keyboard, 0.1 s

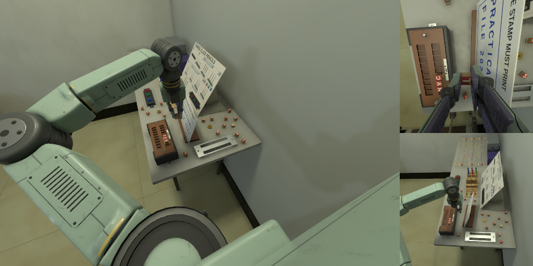R -100 400 466, -2 99 11, 95 -1 30, 15. Base. Camera 1346, 0 75 66, 100 0 0

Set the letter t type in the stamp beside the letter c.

> a18 f15 s8 q1 x15
